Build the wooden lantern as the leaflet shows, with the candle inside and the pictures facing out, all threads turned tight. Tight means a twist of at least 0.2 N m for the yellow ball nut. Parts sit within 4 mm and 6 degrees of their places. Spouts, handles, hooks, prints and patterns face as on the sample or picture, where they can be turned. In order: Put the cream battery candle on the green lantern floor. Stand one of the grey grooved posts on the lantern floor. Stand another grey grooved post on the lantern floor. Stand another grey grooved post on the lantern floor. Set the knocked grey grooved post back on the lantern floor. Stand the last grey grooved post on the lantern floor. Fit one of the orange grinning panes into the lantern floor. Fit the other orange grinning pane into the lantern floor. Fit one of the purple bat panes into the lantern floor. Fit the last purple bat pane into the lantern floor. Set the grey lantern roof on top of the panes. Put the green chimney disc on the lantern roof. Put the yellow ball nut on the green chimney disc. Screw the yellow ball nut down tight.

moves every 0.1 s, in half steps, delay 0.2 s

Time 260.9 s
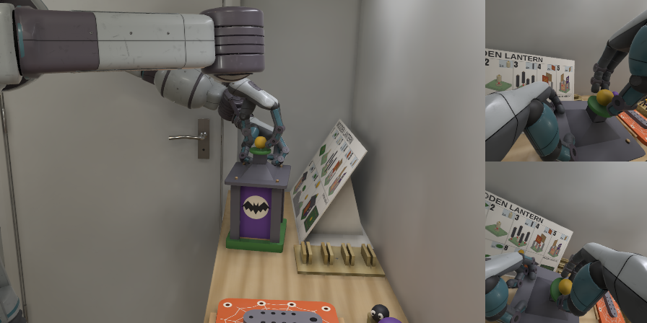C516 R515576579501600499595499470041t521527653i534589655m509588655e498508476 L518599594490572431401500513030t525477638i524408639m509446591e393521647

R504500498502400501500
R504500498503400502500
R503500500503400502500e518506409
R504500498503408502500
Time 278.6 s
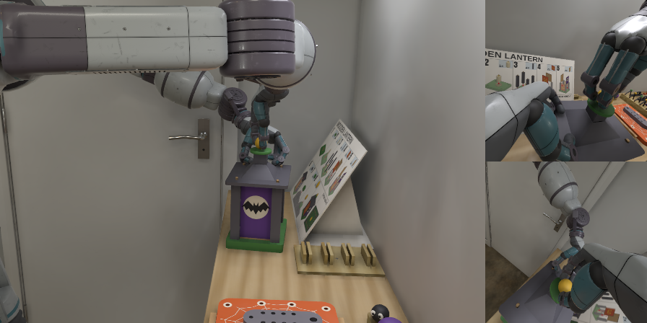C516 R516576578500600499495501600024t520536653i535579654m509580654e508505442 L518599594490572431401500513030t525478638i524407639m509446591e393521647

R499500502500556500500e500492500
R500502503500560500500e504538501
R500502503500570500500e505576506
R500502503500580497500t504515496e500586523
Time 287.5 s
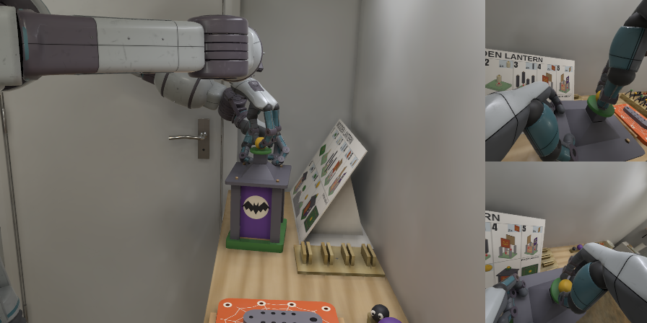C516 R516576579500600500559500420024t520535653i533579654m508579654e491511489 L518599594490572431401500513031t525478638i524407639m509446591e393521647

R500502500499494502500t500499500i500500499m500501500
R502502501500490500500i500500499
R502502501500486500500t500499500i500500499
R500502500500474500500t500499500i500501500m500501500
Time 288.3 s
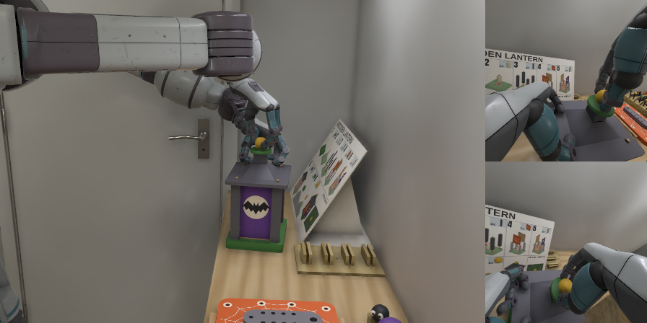C516 R516576579500600500578500438032t521531653i533583654m508583654e495507481 L518599594490572431401500513031t525478638i524407639m509446591e393521647

R501500496502402501500t501500500m500501500e542534397
R501502496502400501500i500499500m500499500e539554392
R503500500502400501500
R503504500500400503500
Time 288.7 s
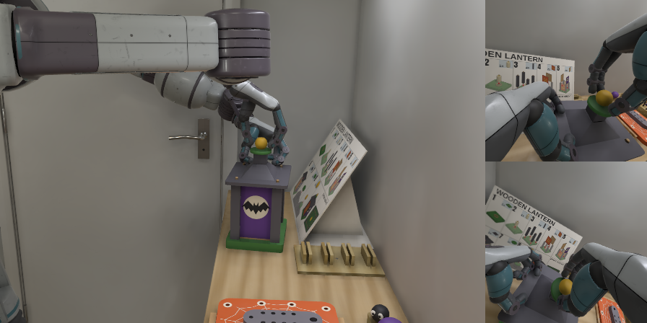C516 R516577579500600499600500491040t521528653i533589654m509589654e501510467 L518599594490572431401500513031t525478638i524407639m509446591e393521647

R503498500503402502500
R504500498503408502500e514508421
R504500498503414502500
R504500501502422504500
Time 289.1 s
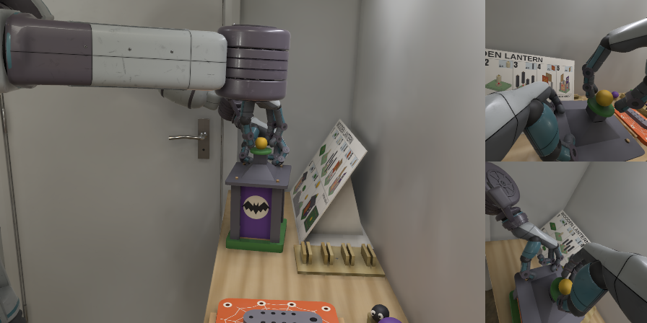C516 R516576578501600498580501560039t521528653i533588654m509588654e507515448 L518599594490572431401500513031t525478638i524407639m509446591e393521647

R504502501502430504500e504488475
R503502502502434504500e503464490
R506498502503436502500
R504500501500436503500
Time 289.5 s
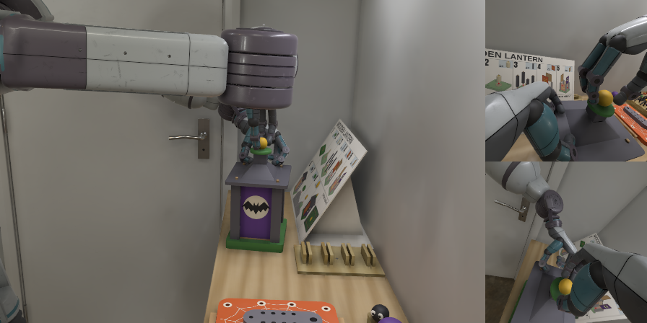C516 R516577578501600499534501594039t521528653i533588654m509588654e508514439 L518599594490572431401500513031t525478638i524407639m509446591e393521647

R504504501500436503500e494544521
R505500504500434503500
R502500504500428503500
R500504503499424502500
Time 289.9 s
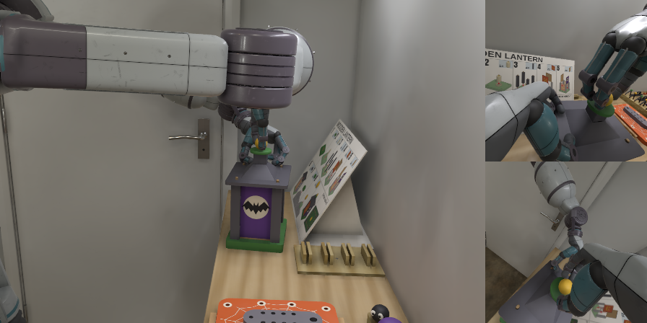C516 R516576578501600500481500598039t521528653i533588654m509588654e507519442 L518599594490572431401500513031t525478638i524407639m509446591e393521647

R503502502499416502500e480520587
R503500502497410500500
R499500504497420500500e472478604
R498502503496438502500e474468588
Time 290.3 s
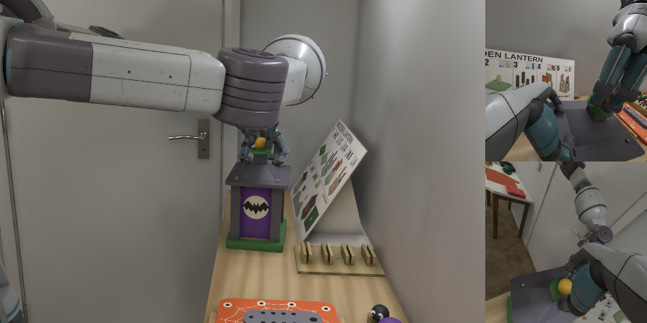C516 R516576578500600501436500577039t521528653i533588654m509588654e505524453 L518599594490572431401500513031t525478638i524407639m509446591e393521647

R502498501497464500500
R502502501497486500500
R503502500
hold
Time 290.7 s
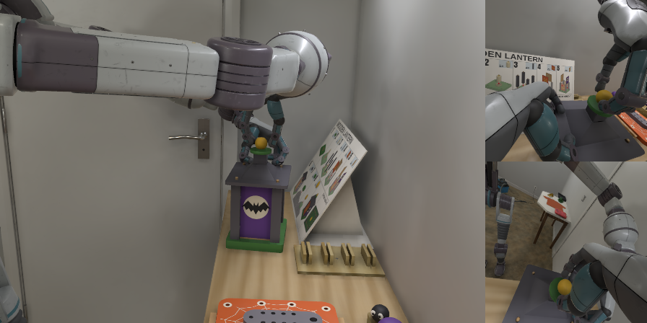C516 R516576578499600501409499541039t521528653i533588654m509588654e500520470 L518599594490572431401500513031t525478638i525407639m509446591e393521647

hold
Rt500504500i500496500m500496500
R502502501500504500500
R503502500500508500500t500504500i500496500m500496500
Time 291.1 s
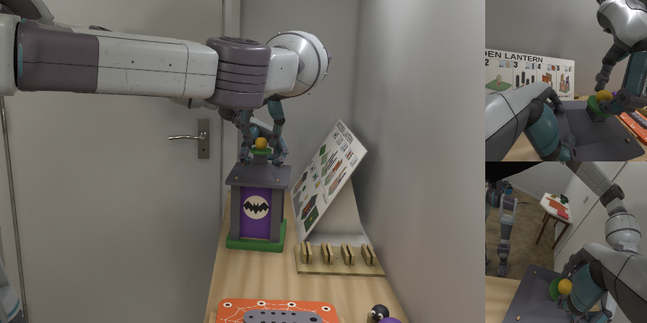C516 R516576578500600500408500540039t521528653i533587654m509588654e499520471 L518599594490572431401500513031t525478638i525407639m509446591e393521647

R501502498500510500500t500503500i500496500m500496500
R500500500500516500500t500503500i500496500m500496500
R502502501500526500500t500503500i500501500m500496500e514498465
R503502500500548500500t499500500i500499500m500499500
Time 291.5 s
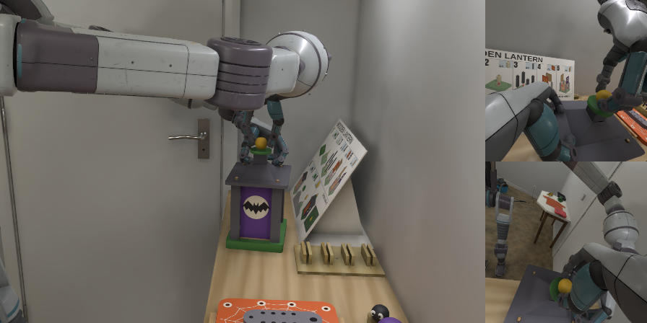C516 R516576578500600500410500544030t522533653i533583654m509583654e500521469 L518599594490572431401500513031t525478638i524407639m509446591e393521647

R501502498500568500500t501506499i500497499m500497499
R502502497502578501500t502513497i499493499m500495498e525484406
R501500498503582500500t502516496i499493498m499493497e523452412
R500500500503580500500t502514496i499493498m499493497
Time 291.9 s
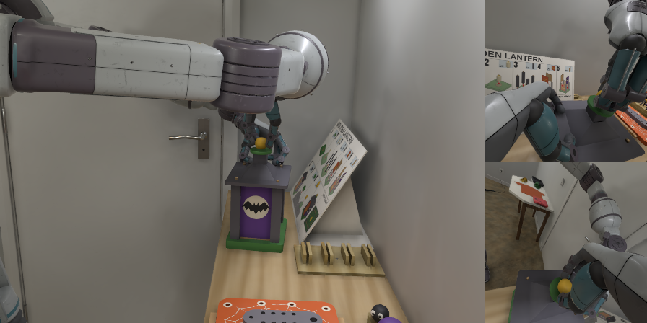C516 R516576578500600499429501571028t521534653i534582654m509581655e504520457 L518599594490572431401500513031t525478638i525407639m509446591e393521647

R499500502503572500500t502514496i499491498m500491497e510434447
R499500502503564500500i499492498
R499500502502562501500e500418483
R500502500502560501500t502515496
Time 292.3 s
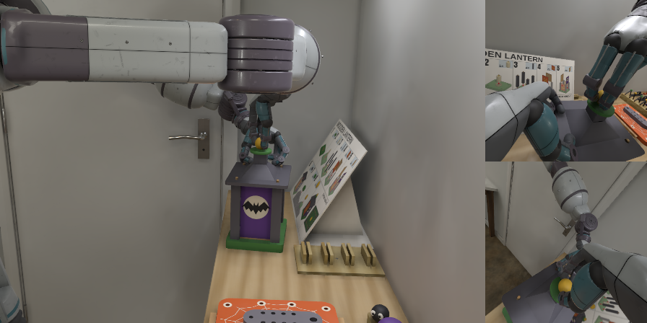C516 R516576578500600499478501598024t521536653i534580654m509580654e508509443 L518599594490572431401500513031t525478638i524407639m509446591e393521647

R500502500501558498500e494448501
R499502502501556498500e498496499
R500502503500562500500e504542501
R500504503498572499500e506580509
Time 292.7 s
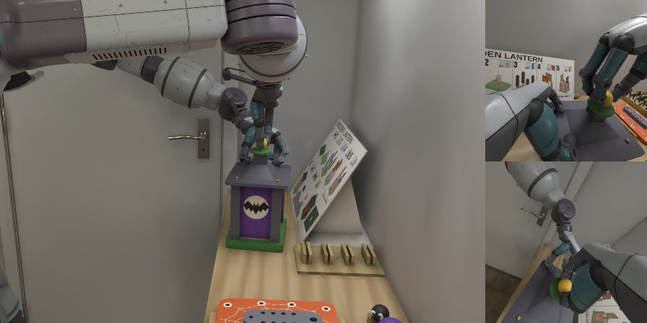C516 R516576578500600499522501598024t521536653i534580654m509580654e507494441 L518599594490572431401500513031t525478638i524407639m509446591e393521647

R500502503500580497500e501584526
R499502504500590497500
R501502506498598499500
R501502506497602498500
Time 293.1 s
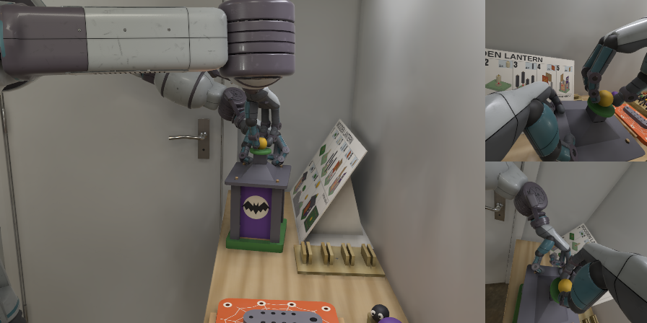C516 R516576578499600500572501569024t521536653i534580654m509580654e507509446 L518599594490572431401499513031t525478638i525407639m509446591e393521647

R501502506497604498500t504515496e472540601
R501502506497604498500e465536606
R502504504497604498500e460520607
R502502504497602498500e455512606
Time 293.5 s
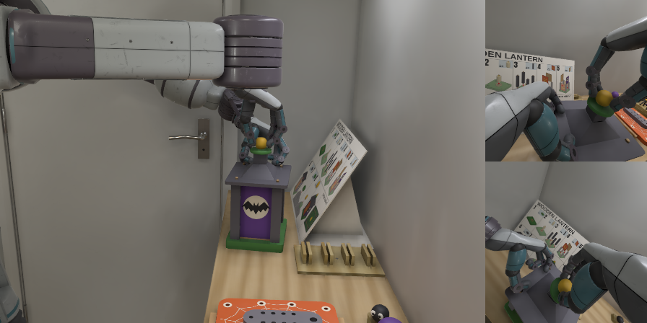C516 R516576578499600501599501512024t521536653i534580654m509580654e504513460 L518599594490572431401500513031t525478638i524407639m509446591e393521647

R502504504496600499500e452498601
R502502504496584499500e456480585
R502500504497564498500e466464565
R502502501498538499500
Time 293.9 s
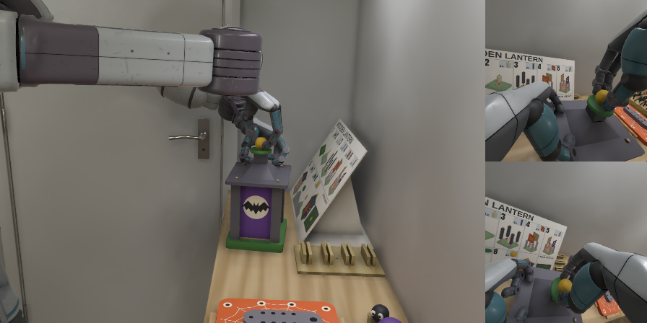C516 R516577579499600501581502441024t521535653i534580654m509579654e496516480 L518599594491572431401500513031t525478638i524407639m509446591e393521647

Re490486517
hold
hold
R502502501499498502500t503512497i499494499m499495498
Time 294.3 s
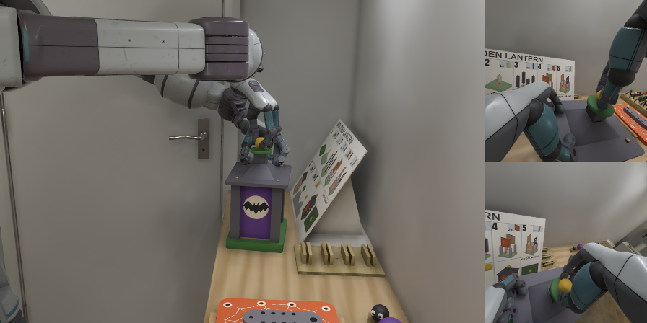C516 R516577579500600500559500420024t522536653i534580654m509579654e491511488 L518599595491572431401500513031t525477638i524407639m509446591e393521647

R502502501499494502500t501505499i499498499m500498499
R502502501500492500500t500499500i500500499m501500500
R502502501500488500500i500500499m501500500
R502502501500476500500t500499500i500501500m500501500
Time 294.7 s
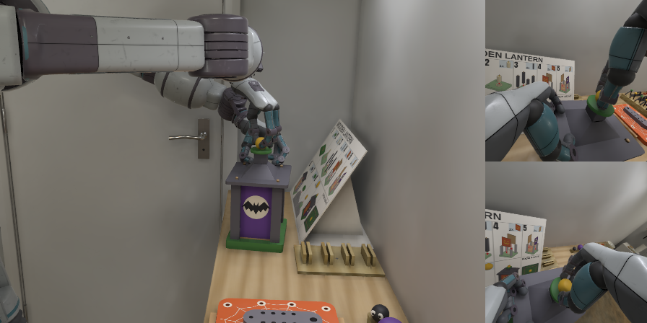C516 R516576579499600500561500421025t522535653i534580654m509580654e491511488 L518599594491572431401500513031t525478638i524407639m509446591e393521647

R502500501500460500500t500499500
R501500498500440500500t500497500i500503501m500503500
R501502498500424500500t500495500i500505500m500507500e537488430
R501502498502412501500t500495500i500505500m500507500e542508414
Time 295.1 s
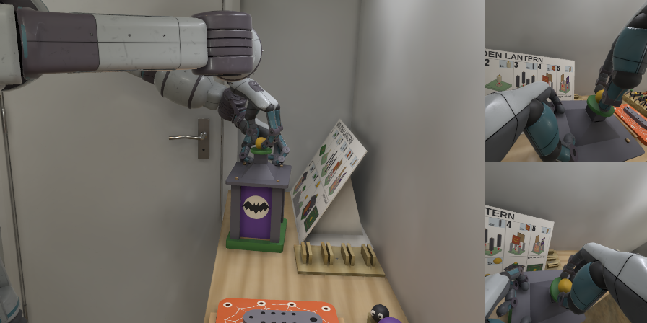C516 R516576579500600500574500433028t522533653i534582654m509581654e493509484 L518599595491572431401500513031t525478638i524407639m509446591e393521647

R501502498502404501500t500497500m500504500e543532400
R502498497502400501500e538552393
R501502498502400501500
R502502497502400501500
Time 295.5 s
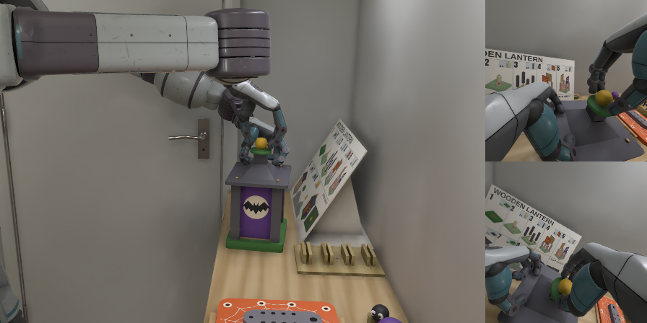C516 R516576579500600499599500489039t521528653i534587654m509588654e501510468 L518599594491572431401500513031t525478638i524407639m509446591e393521647

R503500500502402501500
R503500500502408504500
R503502500502412504500e508508439
R504502501503420502500
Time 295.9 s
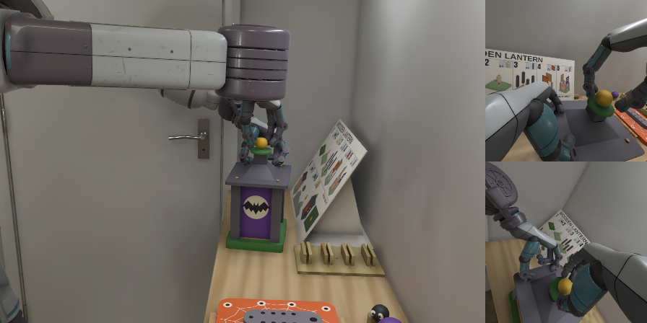C516 R516576578501600498581500558040t521528653i534588654m509588654e507515448 L518599594491572431401500513031t525478638i524407639m509446591e393521647

R504502501503430502500e505488474
R502504501502434504500e503468490
R504500501502436504500
R506498502502438504500e498522509
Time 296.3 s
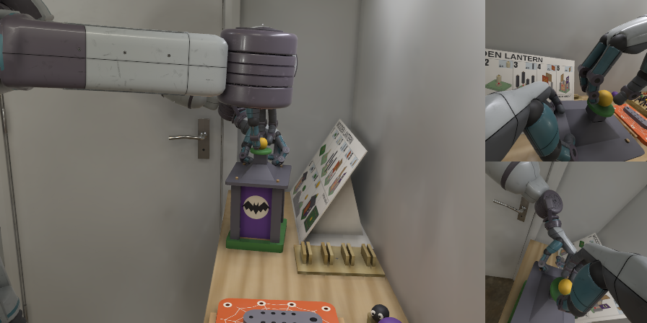C516 R516576578501600499535501594040t521528653i534588654m509588654e508514439 L518599594490572431401500513031t525478638i524407639m509446591e393521647

R504506501499436504500
R503500502499434502500
R502502504499430502500
R502502504499424502500
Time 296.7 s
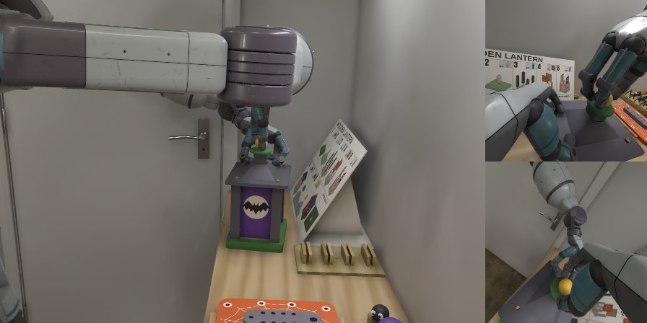C516 R516576578501600500488500599040t521528653i534588654m509588654e508516440 L518599594490572431401500513031t525478638i524407639m509446591e393521647

R502502504498416503500e480522587
R502500504498410503500
R500500503499418502500e470480603
R498502503497436500500e472466587
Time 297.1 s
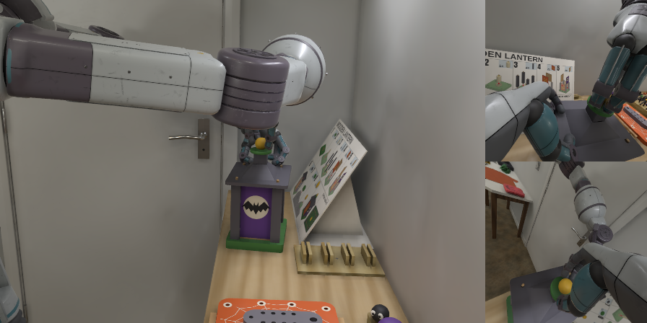C516 R516577578501600500438500578040t521528653i534588654m509588654e505524453 L518599594490572431401500513031t525478638i524407639m509446591e393521647

R502496501497460500500
R500502500
hold
hold
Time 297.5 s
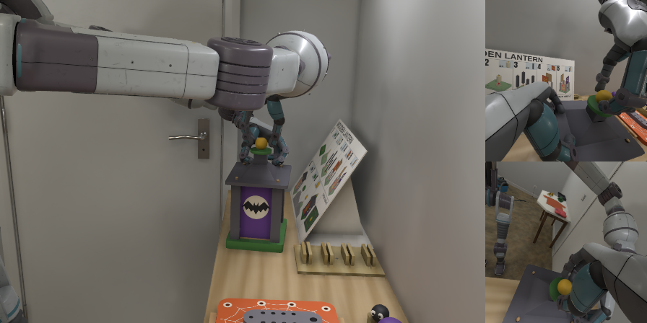C516 R516576578500600501409499541040t521528653i534588654m509588654e500520470 L518599594490572431401500513031t525478638i524407639m509446591e393521647

R502500501498502499500
R500502503498504499500t500504500i500497500m500496500
R502502501500508500500t500505500i500496500m500495500
R502502501499510502500
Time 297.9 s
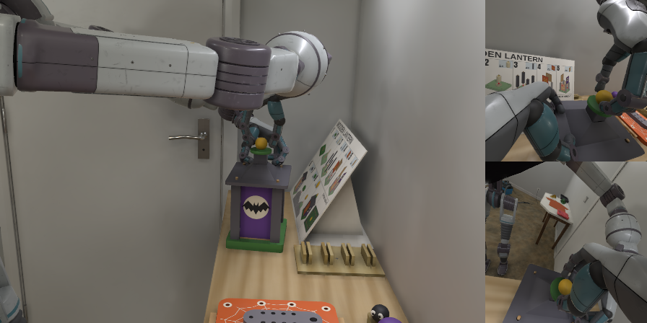C516 R516576578500600500408500540040t521528653i534588654m509588654e499520471 L518599594490572431401500513031t525478638i524407639m509446591e393521647

R501500498499520502500t500503500i500496500m500495500
R500502500500532500500t500503500i500496500m500495500e518498456
R501502498500552500500t500498500i500496500m500495500
R502502501500570500500i500496500m500501500e528492413
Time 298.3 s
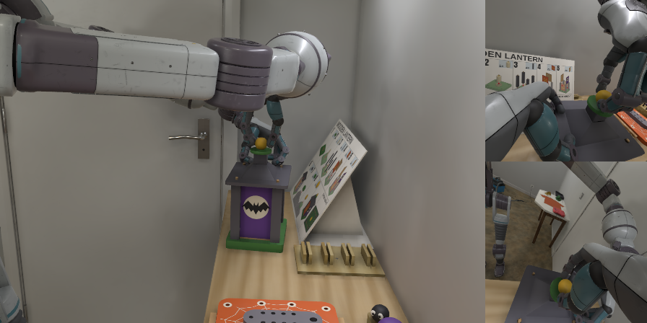C516 R516576578500600499412500548030t522533653i534583654m509583654e500521468 L518599594490572431401500513031t525478638i524407639m509446591e393521647

R502502501503580500500i500496500
R502502501503582500500t500503500i499500500m500497499e522452414
R500500500503576500500t501510498i499497499m499494498
R502498501503564500500t501516497i498494498m499491498e508434453
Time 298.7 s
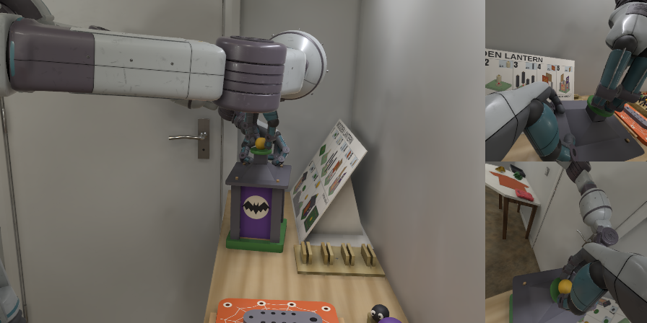C516 R516577578500600498443501582029t521531653i534579655m509582655e506519452 L518599594490572431401500513031t525478638i524407639m509446591e393521647

R500502500503544500500t501516496i499492497m499491497
R500502500503522500500i499493498
Rt502513497
Rt502510498i499495499m500493498
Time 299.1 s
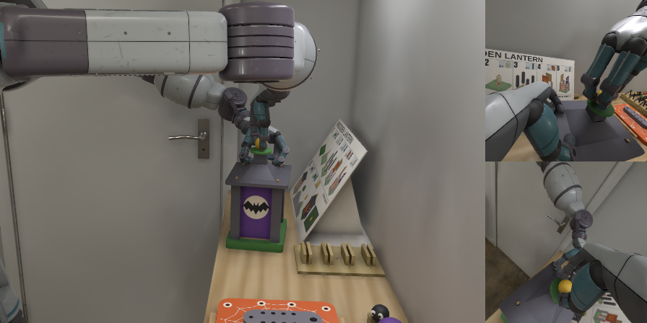C516 R516577578500600499485501599025t521534653i533579654m509580655e508506443 L518599594490572431401500513031t525478638i524407639m509446591e393521647

hold
R502502501500506500500t502516496i499493498m500491497
R502502501500520500500t503518495i499491497m500489496
R502502501500536500500t503520495
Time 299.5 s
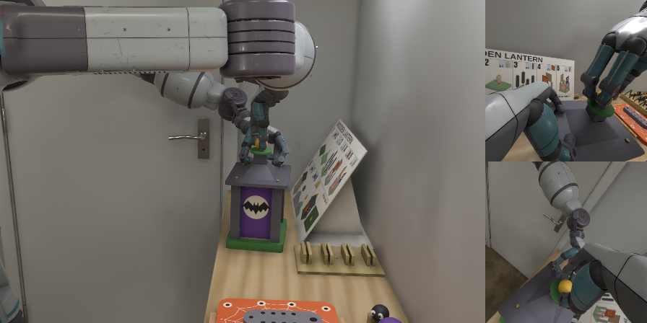C516 R516577578500600500488500599025t521534653i534578654m509580655e508505442 L518599594490572431401500513031t525478638i524407639m509446591e393521647

R502502501500548500500e495432504
R502502501500554500500t503522494i498490497m499487495e492442507
R500502503500556500500t504526492i498488496m499486494e498486503
R500502503500556500500m499485494e503522502
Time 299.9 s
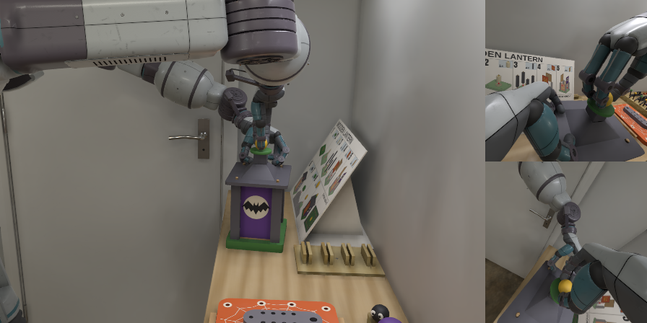C516 R516577578500600500512500599024t521534653i534578654m509580655e507497442 L518599594490572431401500513031t525478638i524407639m509446591e393521647

R502502501500554500500
R502502501501538498500t504526492
R500502503500518497500
Rt504524493i498490497m499487495
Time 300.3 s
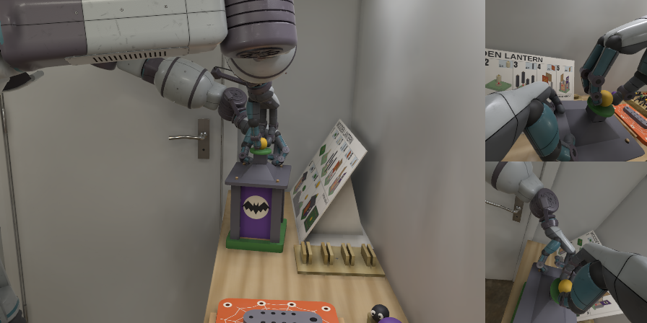C516 R516577578499600500550501587024t521535653i534578654m509579654e507496443 L518599594490572431401499513031t525478638i525407639m509446591e393521647

R502502501500500500500i498489497
Rt503518495i498492498m499489496
R502502501500510500500
R500502503500524500500
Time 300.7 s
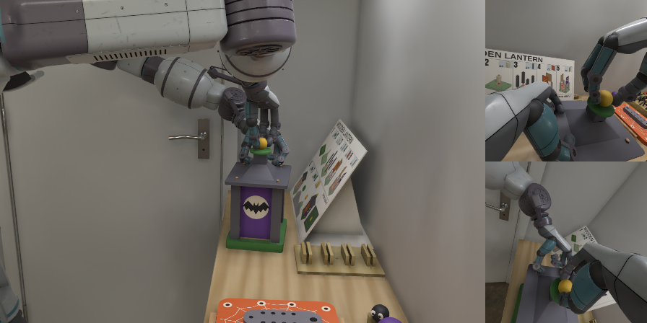C516 R516577578500600500557500582024t521535653i534578654m509579654e507496444 L518599594490572431401500513031t525478638i524407639m509446591e393521647

R500502503500550500500t503519495e498528526
R500502503500578500500
R502502504500584500500t504522494i498490497m500488495
R501502506498572499500t504525492i498488496m500486494
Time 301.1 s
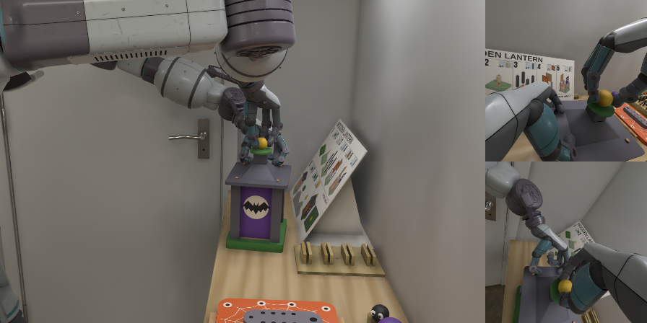C516 R516577578499600500576501565024t521535653i534578654m509579654e506500449 L518599594490572431401500513031t525478638i524407639m509446591e393521647

R499502504497548498500t504527492
Ri498488496m499486494
Rt505526492
R502502501500500500500
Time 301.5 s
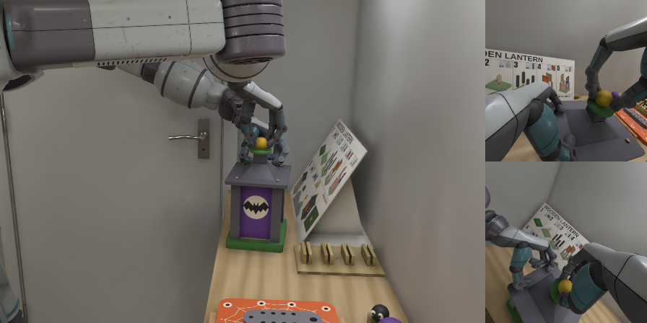C516 R516577579499600500596501527023t520535653i534578654m509579654e504500458 L518599595490572431401500513031t524478638i524407639m509446591e393521647

hold
R500502503500508500500t504520494i498491497m500489495e498510506
R500502503500520500500t504519495m500489496e497530518
R502502504500546500500t504522494i498490497m500488495e490568537
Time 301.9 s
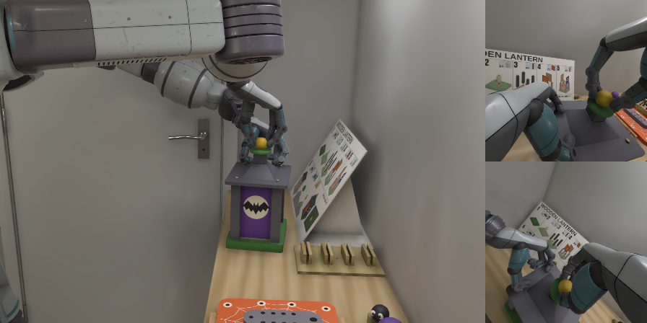C516 R516577579500600500597500525023t520535653i534578654m509579654e504501459 L518599594490572431401500513031t524478638i524407639m509446591e393521647

R502504504500576500500t505525492i498489496m499486494e477576570
R502504504498588499500t505526492i498488496
R499502504497574498500e468512579
R499502504497550498500
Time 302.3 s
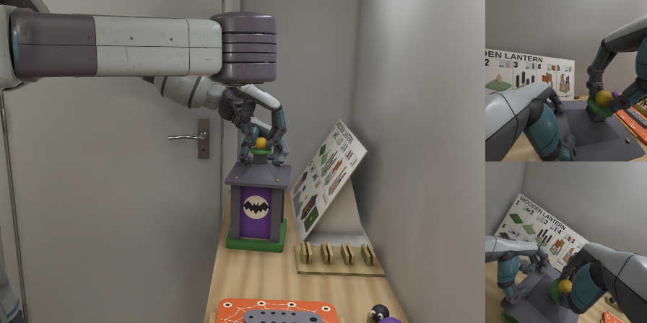C516 R516577579499600501599501485023t520535653i534578654m509579654e500514470 L518599594490572431401499513031t524478638i524407639m509446591e393521647

R499502502498524499500
hold
hold
hold
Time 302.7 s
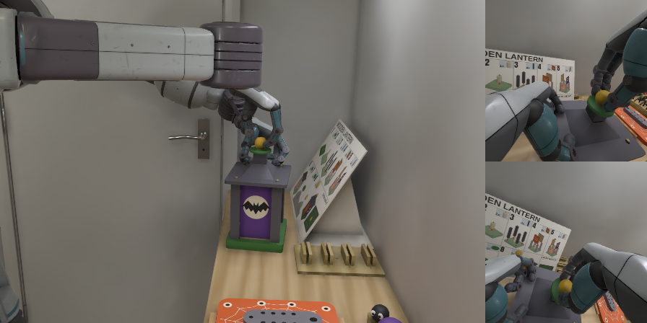C516 R516576579500600500590500456023t520535653i534578654m508579654e497514477 L518599595490572431401500513031t524478638i524407639m509446591e393521647

R502502504500514500500e494498515
R502502504500528500500
R502502504500530500500
R500502503499530502500
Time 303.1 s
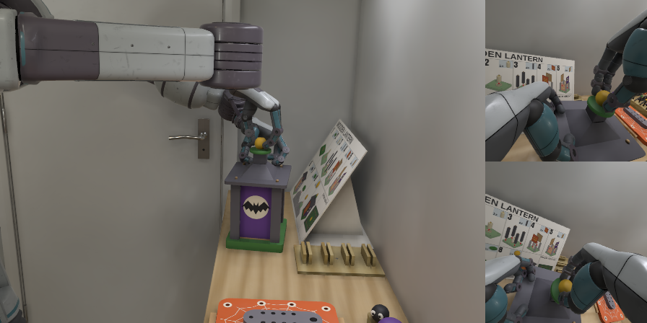C516 R516577579500600500587500450023t520535653i534578654m508579654e496514479 L518599594490572431401499513031t524478638i524407639m509446591e393521647

R500502503499540502500e480496537
R502502501498544499500e476480542
R502502504498530499500
hold
